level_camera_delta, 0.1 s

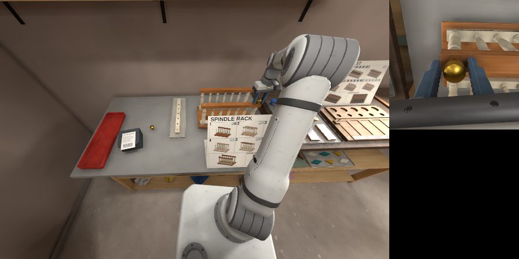R 369 488 593, 0 100 0, -99 1 -15, 36. Base. Camera 706, 0 79 62, 100 0 0

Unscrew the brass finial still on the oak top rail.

R500500500500509500464
